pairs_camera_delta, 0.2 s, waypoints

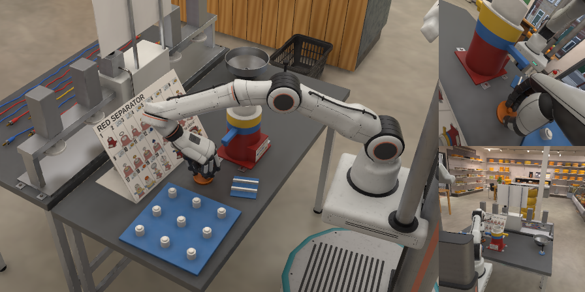R -63 90 1884, 1 75 66, 99 8 -11, 20, tips 22 45 177, 33 86 178, 9 85 178, -14 57 94, -30 55 85. Base. Camera 2086, 0 -76 -65

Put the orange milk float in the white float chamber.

position x=+0 y=+0 z=+0 grip=-3 thumb thumb_x=+0 thumb_y=-1 thumb_z=+0 index index_x=+0 index_y=-3 index_z=+0 middle middle_x=+0 middle_y=-5 middle_z=+0 ring ring_x=+0 ring_y=+0 ring_z=+0 little little_x=+0 little_y=+0 little_z=+0
